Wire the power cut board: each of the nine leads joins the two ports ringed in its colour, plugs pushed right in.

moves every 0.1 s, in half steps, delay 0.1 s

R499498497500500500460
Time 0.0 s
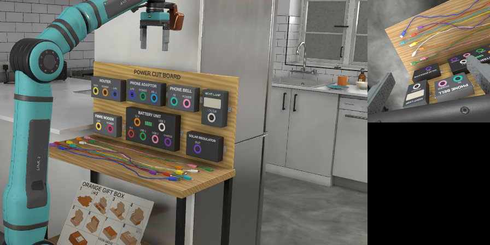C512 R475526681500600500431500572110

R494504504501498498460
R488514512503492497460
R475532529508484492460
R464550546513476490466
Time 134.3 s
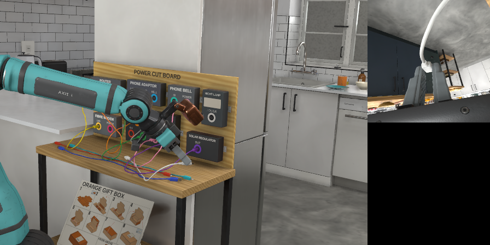C512 R508602586564574521470500595012

R503470514499474502500
R502470574499474502500
R500472608500478500500
R499474621500480500500
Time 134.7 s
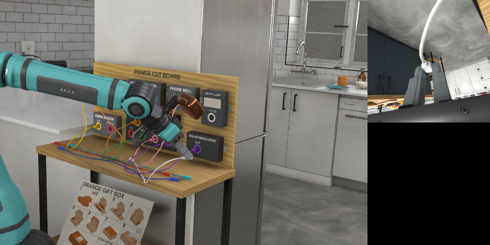C512 R509597595560574529456501590012

R498476625502480501500
R499474627502480501500
R499474627503482499500
R499474627503482499500
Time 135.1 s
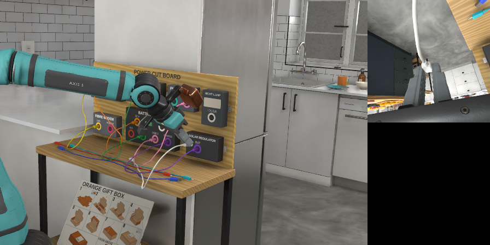C512 R509593617556574536446501584012

R502476626503482499500
R504478625502480501500
R508480627503482499500
R512484626503482499500
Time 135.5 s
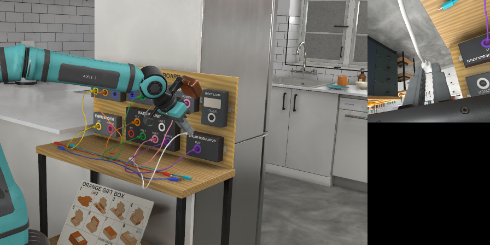C512 R510589640552574542436501577012

R517486626503482499500
R522490624505480498500
R526494624505480498500
R532498622505482498500
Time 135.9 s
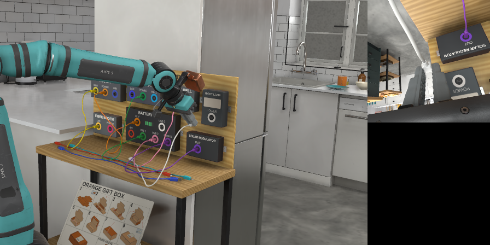C512 R514588663548573549428500569012

R534500616503484497500
R533502598504486495500
R526500574505490498500
R516498544505494498500
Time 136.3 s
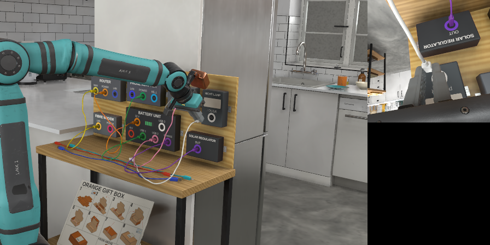C512 R521588682544571555422500563012

R507498520
hold
hold
hold
R507498509
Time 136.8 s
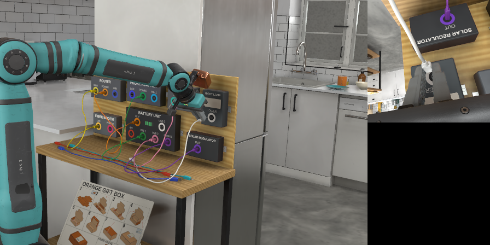C512 R522588685544570556421500562012

R517498522
R526498537500498500500
R529498540
R524496536
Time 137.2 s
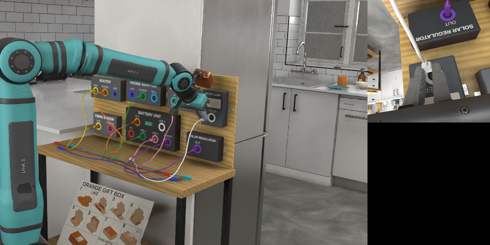C512 R525588689543570556421500561012

R517496527
R513496521
R513498516
R511502515
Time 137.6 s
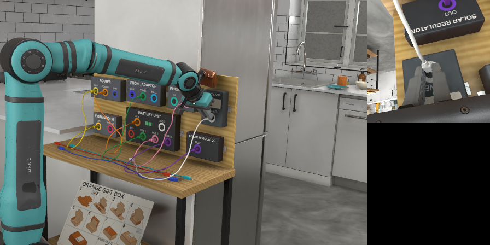C512 R529588694543570556421500561012

R511504515
hold
hold
R503500503
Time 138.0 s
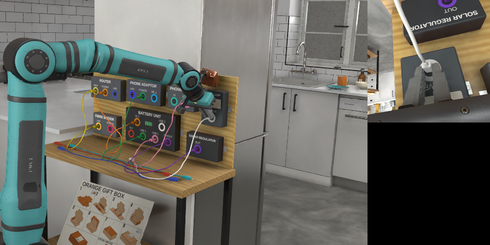C512 R530588695543571556421500561012

R498498499501500498514
hold
hold
R497496497
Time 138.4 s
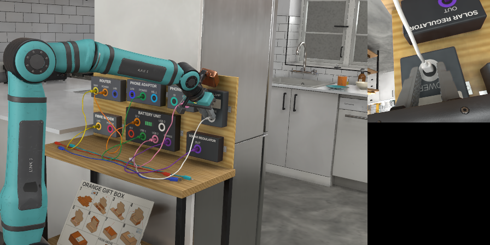C512 R530588696543571556421500561026

R496494494
R490488487
R481478477
R462462460500498500500
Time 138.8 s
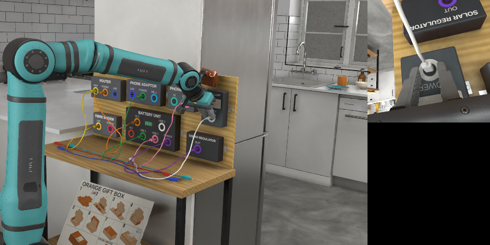C512 R529587694544570556421500561026

R443452450500496500500
R420450447500490500500
R403458451499484502500
R391468465497478501500
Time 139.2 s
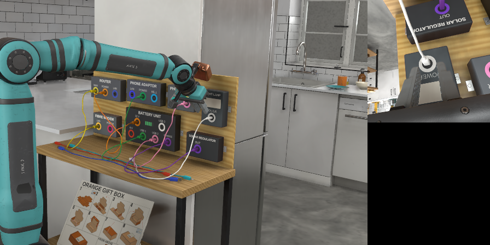C512 R518580686541570558419500558026

R385478480497474501481
R382488503499470502500
R382500522499466502500
R392516542499462502500
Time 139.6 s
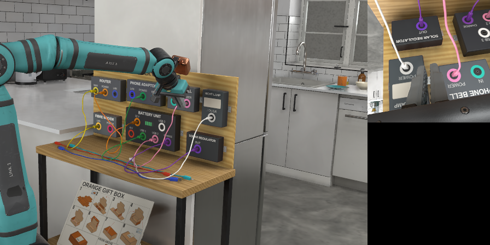C512 R497576683531571563410500544004

R400532554500460500500
R412554554500460500500
R418572550501460503500
R428588544501462503500
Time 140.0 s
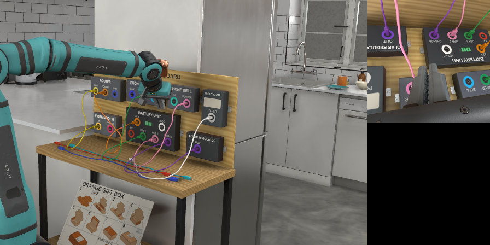C512 R479583692515571568402501521004

R436596540501462503500
R442600536500462500500
R445602533500462500500
R446604530500464500500
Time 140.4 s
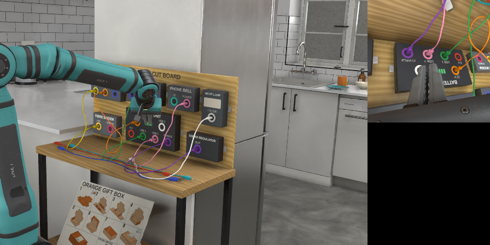C512 R468601700498571570400501497004

R450604527501466503500
R453600524501468503500
R458592522501470503500
R468574515500476500500
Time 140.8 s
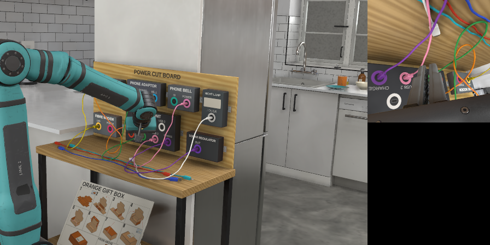C512 R460618704484571569403500478004

R479550509500482500500
R488526504
hold
hold
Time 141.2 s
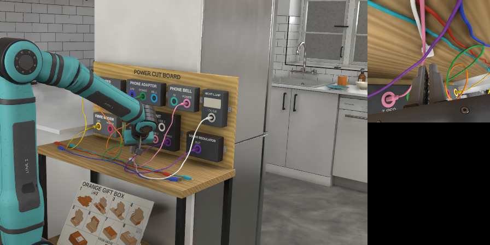C512 R455629707476571566406500465004

hold
R491498496502500501500
R483502495506500502500
R483508499515502506500
